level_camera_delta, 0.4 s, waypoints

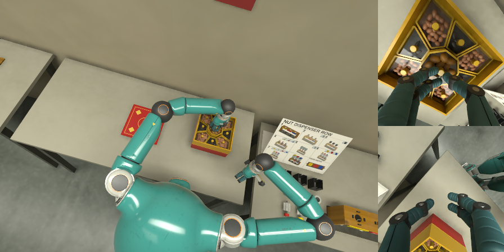R 424 1053 248, -1 100 -1, -84 -1 -54, 26, tips 0 -22 146, 12 21 147, -12 21 147. L 310 1070 511, 6 100 1, 93 -6 37, 3, tips 0 12 146, 12 -12 147, -12 -4 145. Base. Camera 1208, 13 89 43, 99 -14 0

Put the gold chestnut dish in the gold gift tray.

R500500500500500500501t500500500i500500500m500500500 L499522499500500500497t500498499i500505498m500498501 B500500500
